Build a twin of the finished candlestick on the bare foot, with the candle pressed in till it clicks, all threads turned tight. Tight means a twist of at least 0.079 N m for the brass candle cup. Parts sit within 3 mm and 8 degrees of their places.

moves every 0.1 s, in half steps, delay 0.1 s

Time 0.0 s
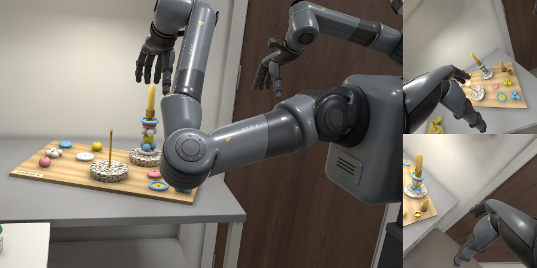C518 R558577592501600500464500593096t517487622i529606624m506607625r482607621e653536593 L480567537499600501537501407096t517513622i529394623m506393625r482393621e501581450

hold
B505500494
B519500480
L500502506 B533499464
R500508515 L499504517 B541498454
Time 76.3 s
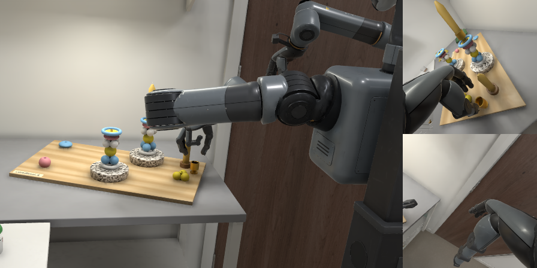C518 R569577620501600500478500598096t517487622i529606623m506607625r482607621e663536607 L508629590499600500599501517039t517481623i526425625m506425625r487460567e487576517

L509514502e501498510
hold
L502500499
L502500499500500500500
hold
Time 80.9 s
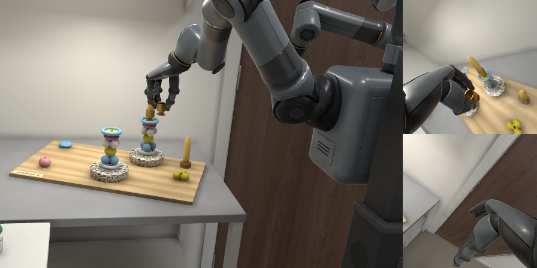C518 R569577619501600500478500598096t517487622i529606623m506607625r482607621e663536607 L477587579500600500575500434020t517470623i525434625m506434624r486457556e517512478

L434446481500554500500e472558460
L438458480498554501500
L438468480498554501500
L440488480500554500500
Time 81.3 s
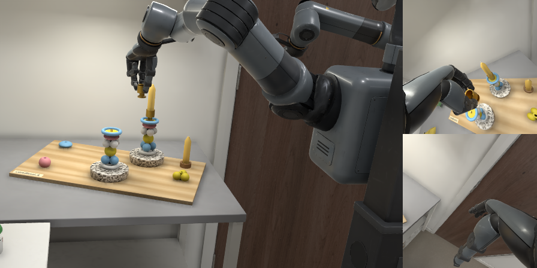C518 R569577619501600500478500598096t517487622i529606623m506607625r482607621e663536607 L464577575501600500548500412020t517470623i525434625m506434624r486457556e512521472

L443514481501552502500
L449552483501546502500
L461578486500536500500
L474582491500522500500
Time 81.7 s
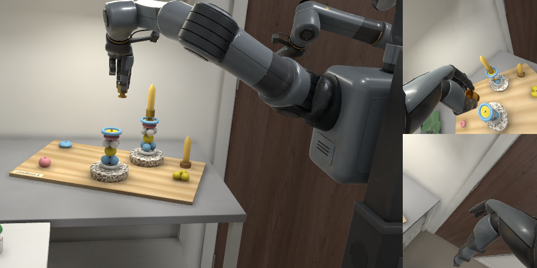C518 R569577619501600500478500598096t517487622i529606623m506607625r482607621e663536607 L451584570500600500508500400020t517470623i525434625m506434624r486457556e503529477

L488572495
L497556497501502502500
L501538498
L499524498
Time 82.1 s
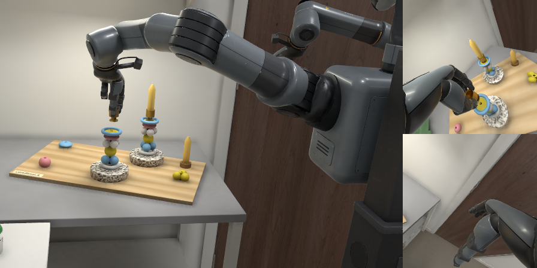C518 R569577619501600500478500598096t517487622i529606623m506607625r482607621e663536607 L448598569500600500501500400020t517470623i525434625m506434624r486457556e500531480

L499514498
L500504500
hold
hold
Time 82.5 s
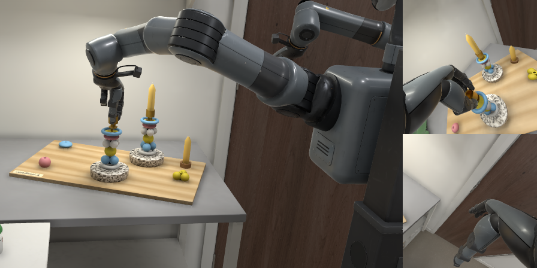C518 R569577619501600500478500598096t517487622i529606623m506607625r482607621e663536607 L448601569500600500501500400020t517470623i525434625m506434624r486457556e500531480

hold
L500500500
L499502498
L496504495
L496502493
hold
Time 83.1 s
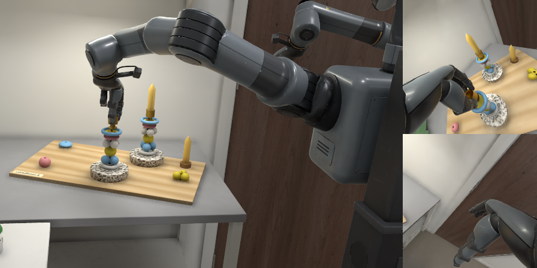C518 R569577619501600500478500598096t517487622i529606623m506607625r482607621e663536607 L447602569500600500501500400020t517470623i525434625m506434624r486457556e500531480

L502502499
L502506499
L500508500
L501506502
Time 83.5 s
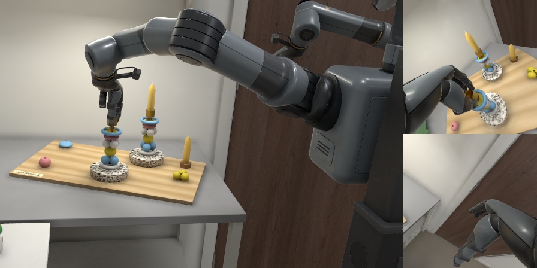C518 R569577619501600500478500598096t517487622i529606623m506607625r482607621e663536607 L447603568500600500501500400020t517471623i525434625m506434624r486457556e500531480

L500498500
L500498500
hold
hold
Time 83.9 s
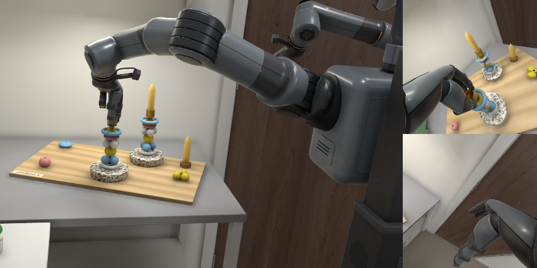C518 R569577619501600500478500598096t517487622i529606623m506607625r482607621e663536607 L447603568500600500501500400020t517471623i525434625m506434624r486457556e500531480

hold
hold
L501498502
L501496502
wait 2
L500500500500516500500
L500502500500538500500
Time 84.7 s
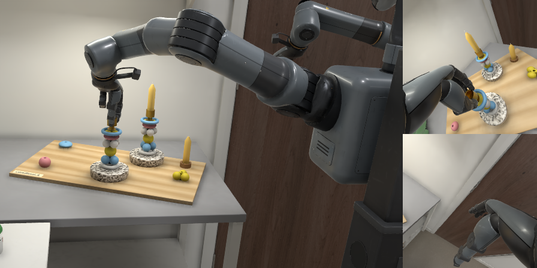C518 R569577619501600500478500598096t517487622i529606623m506607625r482607621e663536607 L447603568500600500496500400020t517471623i525434625m506434624r486457556e499532481

L498504501502562499500
L498504501501584498500
L498504501499594498500
L497506503500596500500
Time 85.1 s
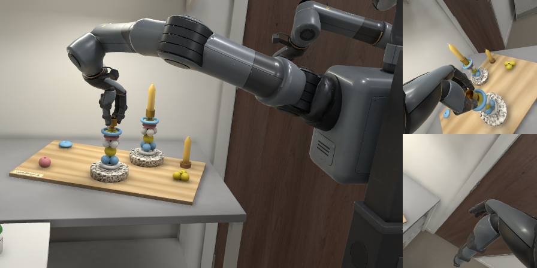C518 R569577619501600500478500598096t517487622i529606623m506607625r482607621e663536607 L447603568500600500442500419020t518471623i525434625m506435624r486457556e492536493

L497506503500596500500
L499506502499594498500t499490497m500504499
L499506502499594498500
L497506505500586500500
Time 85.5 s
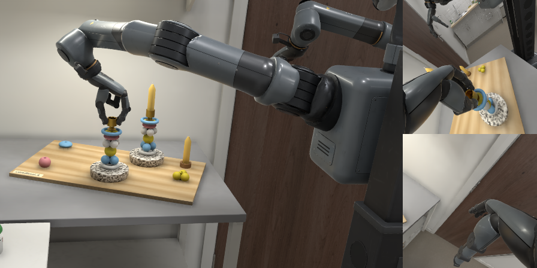C518 R569577619501600500478500598096t517487622i529606623m506607625r482607621e663535607 L447603568500600501403500478020t517470623i525434625m506434624r486457556e488541513

L499504504498554501500
hold
L500506500498504501500
hold
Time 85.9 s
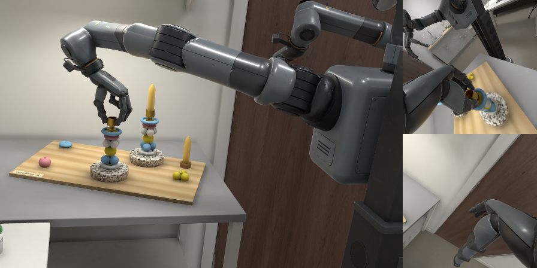C518 R569577619501600500478500598096t517487622i529606623m506607625r482607621e663536607 L447603568500600500400500502020t517470623i525434625m506434624r486457556e488543519

hold
L501502504498498501500t500493498i500504499m500503499
L501500502498496501500t500498500i500501500m500501500
L500498500500492500500t500501500i500499500m500499500
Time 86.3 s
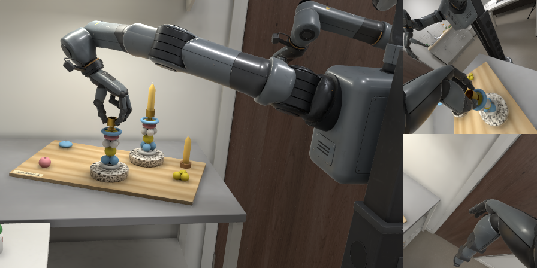C518 R569577619501600500478500598096t517487622i529606623m506607625r482607621e663536607 L447603568500600500400500502020t517471623i525434625m506434624r486457556e488543519

L501498498500480500500t500501500i500499500m500499500
L503498497498446507500t500502500i500498500m500498500
L503498497495412512500t500502500i500498500m500497500
L505496496493396512500t500506500i501494500m500494500r500501502
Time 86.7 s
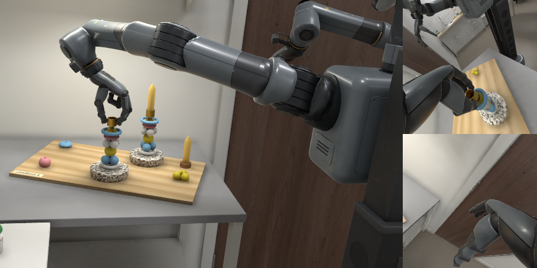C518 R569577620501600500478500598096t517487622i529606623m506607625r482607621e663536607 L447603569496600498407495463025t517473623i525431625m506432625r486457556e489540508

L506498498493392510500i500495500r500501505
L505500503490394509500i500497500r500501505
L502500506488394508500t500502500r500501505e529486427
L502500506487394506500r500501505
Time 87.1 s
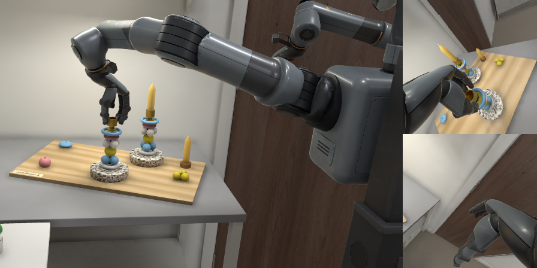C518 R569577619501600500478500598096t517487622i529606623m506607625r482607621e663536607 L447603568495599487454486412035t517478623i526427625m506427625r487458561e493535493

L501500504489398505500r500501505
L498500501492398502500
L498498501497398503500
L498500501499400502500
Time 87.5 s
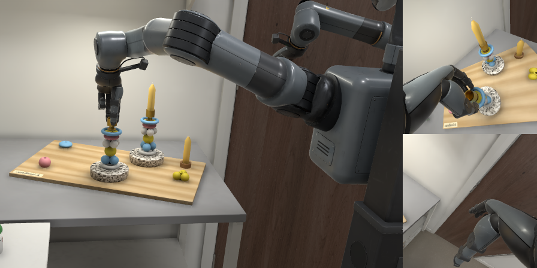C518 R569577619501600500478500598096t517487622i529606623m506607625r482607621e663536607 L447602569508598481538479410036t517479623i526427625m506427625r487459566e499531483

L498500501499402502500
L498502501499400502500e501494504
L498502499499398502500
L498500499499396502500
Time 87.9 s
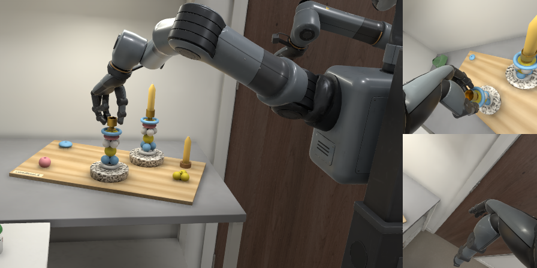C518 R569577619501600500478500598096t517487622i529606623m506607625r482607621e663536607 L447602569519598492590479461036t517479623i526427625m506427625r487459566e499529484

L498500499499394502500
L498500499499394502500
L498500499498394501500
L499500498498396501500
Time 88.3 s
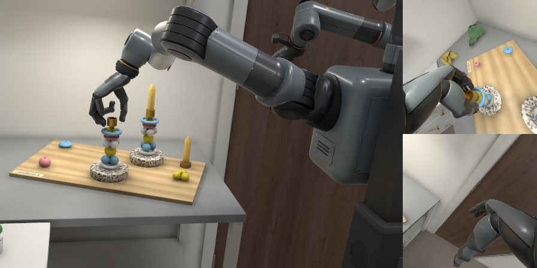C518 R569577619501600500478500598096t517487622i529606623m506607625r482607621e663536607 L447602569518598509590480539036t517479623i526427625m506427625r487459566e494532492

L501500498496396501500
L501500498496422501500
L502500499498466499500
hold
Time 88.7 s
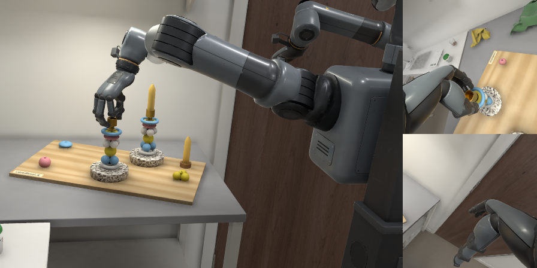C518 R569577620501600500478500598096t517487622i529606623m506607625r482607621e663536607 L447602569511598516557480580036t517479623i526427625m506427625r487459566e491536499

L501498498500500500500
hold
Li500502500m500501500
Lt500496500i499506500m500505500
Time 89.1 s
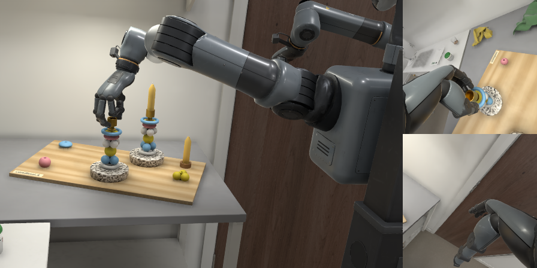C518 R569577619501600500478500598096t517487622i529606623m506607625r482607621e663536607 L447602569511598516556480580035t517479623i526427625m506427625r487459566e491536499

L500502500500502500500
L500500500500506500500t500496500i499506500m500505500
L502500499500508500500t500496500i500505500m500505500
L502500499500520500500
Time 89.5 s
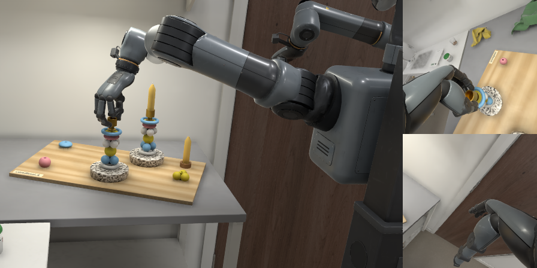C518 R569577619501600500478500598096t517487622i529606623m506607625r482607621e663536607 L447602569512598516559480578025t517474623i525433625m506433625r487459566e491536499

L501502502500538500500t500496500i500501499m500501500
L501502504501564498500t500499500i500503499m500501499
L501504504501592498500t500496499i500505499m500503499r500500499
L503504503502608499500t500492498i499508498m500506498r500500497e526476451
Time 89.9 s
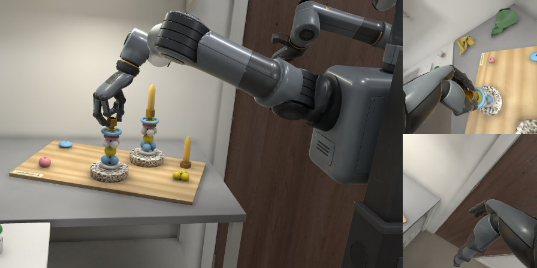C518 R569577619501600500478500598096t517487622i529606623m506607625r482607621e663536607 L447603569518598508589480542023t517473624i525435625m506434624r487459566e494532493

L503504503502612499500t500491497
L505504503503612497500r500500497
L506504500503612497500t501491498r500500497
L506502500501608498500
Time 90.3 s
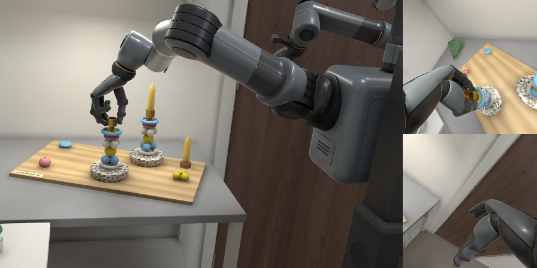C518 R569577619501600500478500598096t517487622i529606623m506607625r482607621e663535607 L447603569518598491589480459021t517473623i525436624m506435624r487459562e499528484

L506502498501602498500r500500497
L504502499503598497500e496516493
L504502499501598498500m500504499r500499497
L506502498501598498500
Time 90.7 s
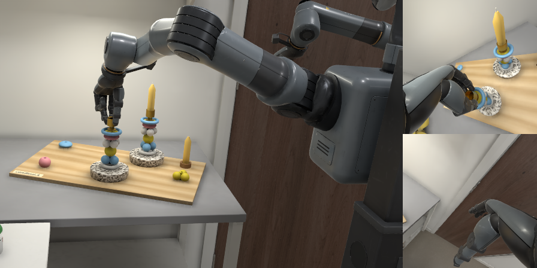C518 R569577620501600500478500598096t517487622i529606623m506607625r482607621e663536607 L447603569509598482544480413021t517473623i525436624m506435624r487459560e499530482

L505502496501602498500
L503502497501608498500r500499498
L503502495499612498500
L503502495499614498500
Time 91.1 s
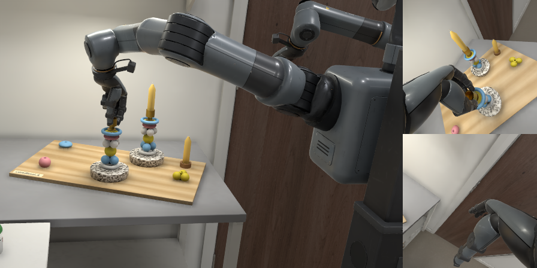C518 R569577619501600500478500598096t517487622i529606623m506607625r482607621e663535607 L448603569491598482459480411021t517473623i525436624m506435624r486458557e494535491

L501502496499614498500
L498500494500612500500
L498500494500610500500
L498502494499612498500
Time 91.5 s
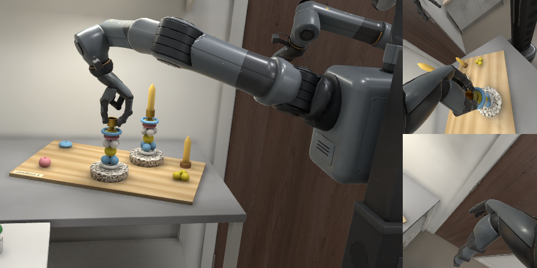C518 R569577619501600500478500598096t517487622i529606623m506607625r482607621e663535607 L447603568481598493409480463021t517473623i525436624m506435624r486458556e490537501

L497502497499612498500
L497502497500612500500
L495500497501612502500e500498521
L496500499501608502500
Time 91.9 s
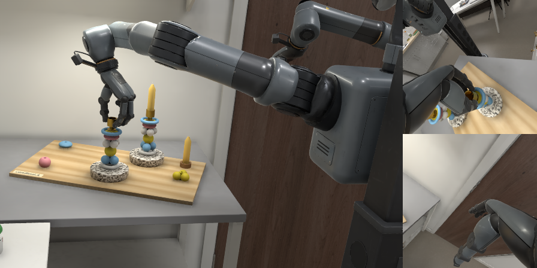C518 R569577619501600500478500598096t517487622i529606623m506607625r482607621e663535607 L447604568483598510413480545021t517473623i525436624m506435624r486458556e488540510

L498500501498570501500
L500500500498524501500
hold
L500500500
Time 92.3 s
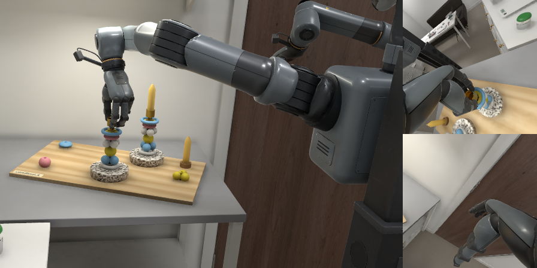C518 R569577619501600500478500598096t517487622i529606623m506607625r482607621e663536607 L447604568488598515439481577021t517473623i525436624m506435624r486458556e488539511

Lt501492498i500504499m500503499
Lt500497500i500501500m500501500
L500500500500498500500t500501500i500499500m500499500
L500498500500492500500t500501500i500499500m500499500
L500496500500482500500t500502500i500498500m500498500
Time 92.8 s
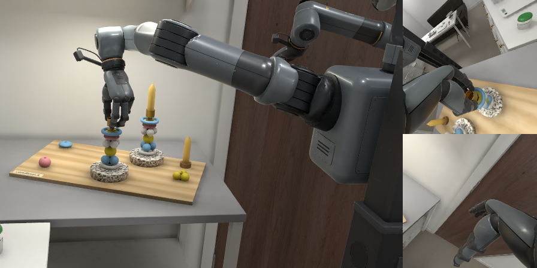C518 R569577619501600500478500598096t517487622i529606623m506607625r482607621e663536607 L447603568488598515438481576023t517474624i525435625m506434625r486458556e488539511

L502496499501450502500t500502500i500498500m500498500
L502498501501414502500t500505500i501494500m500494500r500500501
L502498501500396500500t500504500i501494500r500501505
L502500501498394501500r500503506
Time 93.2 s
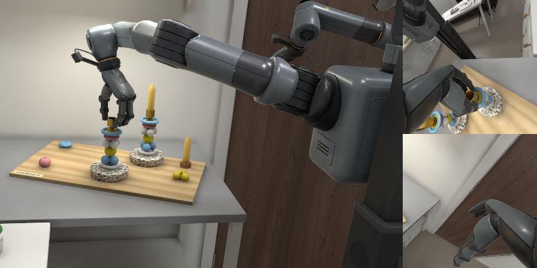C518 R569577619501600500478500598096t517487622i529606623m506607625r482607621e663536607 L447603568481598506406480529033t517478624i526429625m506429625r487458558e489539510

L502500501498392501500m500498500r500502507
L502498501500394500500i500499500r500501505
L501498502501394502500r500500504
L501498504501392502500
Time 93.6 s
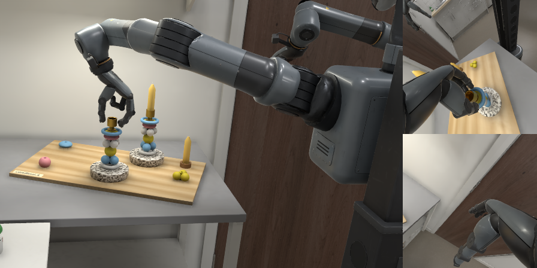C518 R569577619501600500478500598096t517487622i529606623m506607625r482607621e663536607 L447603568482598489415479451036t517479624i526427625m506427625r487460565e490537501

L501500504500392500500
L501500502500394500500
L499500502501392502500e525488441
L499500502501392502500
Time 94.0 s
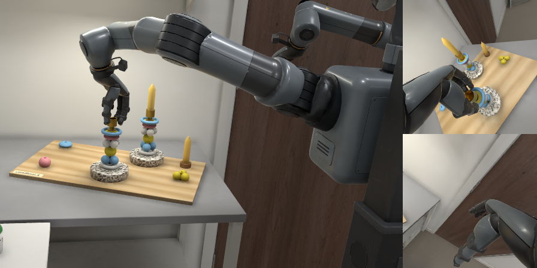C518 R569577619501600500478500598096t517487622i529606623m506607625r482607621e663536607 L447603568496598479479479405036t517479624i526427625m506427625r487460566e495534489

L501500502501396502500
L500500500499400502500
L498500501499402502500
L498500501499402502500
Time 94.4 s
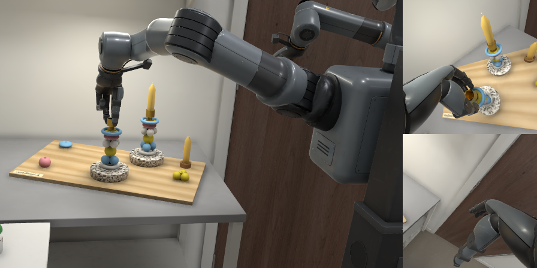C518 R569577619501600500478500598096t517487622i529606623m506607625r482607621e663535607 L447603569512598483552479417036t517479624i526427625m506427625r487460566e499530483

L498500501499400502500
L498500499499398502500
L498502499499394502500
L499502498499392502500
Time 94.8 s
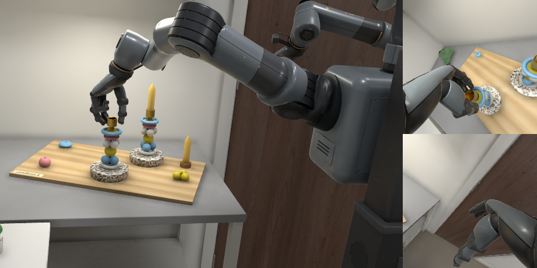C518 R569577619501600500478500598096t517487622i529606623m506607625r482607621e663535607 L447602569520598496595479478036t517479624i526427625m506427625r487460566e499528485

L499500498497392503500
L499500498497392503500
L499500498498394501500
L501500498498392501500
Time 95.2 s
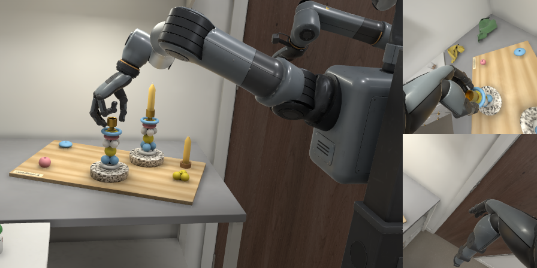C518 R569577619501600500478500598096t517487622i529606623m506607625r482607621e663535607 L447602569516598512581480555036t517479624i526427625m506427625r487460566e493533494

L503500497496418501500
L502500499498462499500
L502500499498490499500
hold
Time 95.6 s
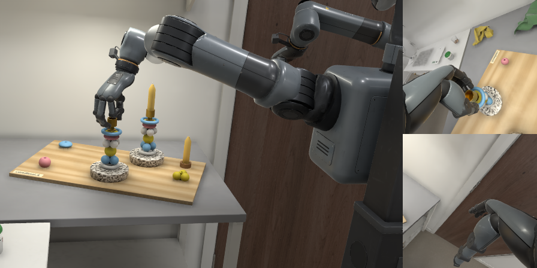C518 R569577619501600500478500598096t517487622i529606623m506607625r482607621e663535607 L447603569511598516554480582036t517479624i526427625m506427625r487460566e491536499

hold
L501500502500502500500t500495500i500505500m500505500
L501500502500504500500
L500500500500506500500t500495500i500505500m500505500
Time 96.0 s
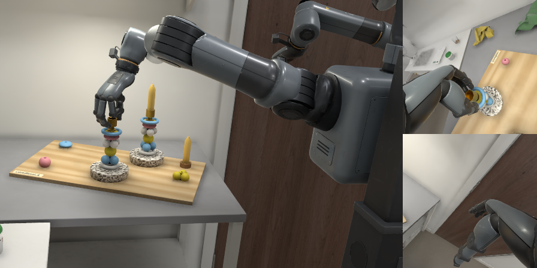C518 R569577619501600500478500598096t517487622i529606623m506607625r482607621e663535607 L447603569511598516555481581029t517476624i526431625m506430625r487460566e491537499

L500500500502512499500t500496500i499505500m500505500
L500502500502528499500t500496500m500505500
L500502500500548500500t500501500i500501500m500501500
L501502502500574500500t500497499i500502499m500501499r500500499
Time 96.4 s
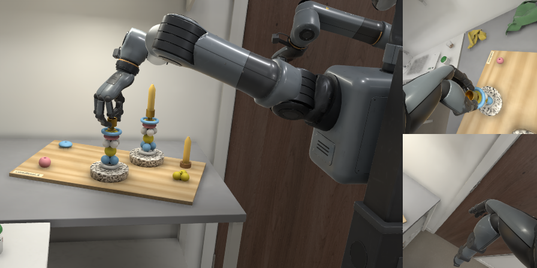C518 R569577619501600500478500598096t517487622i529606623m506607625r482607621e663535607 L447603569514598513572480567023t517473624i525434625m506434625r487460566e492535497

L501504504501594498500t500492498i500503499m500502499r500500497e521480457
L503504503501602498500t501490497i500504498m500504498
L503504503504604499500i500504499r500500497
L502504501504606499500t501491498i500505499m500505498r500500497
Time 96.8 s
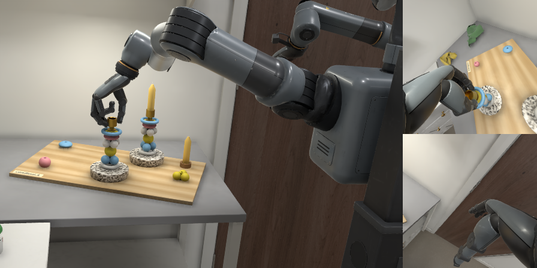C518 R569577619501600500478500598096t517487622i529606623m506607625r482607621e663536607 L447603569520598499598480499021t517472623i525434624m506434624r487460563e497530487

L505502503501604498500r500500497
L505502503501602498500r500500497
L504502501503600497500t500492498i500506499m500505499r500500497
L504502501503600497500
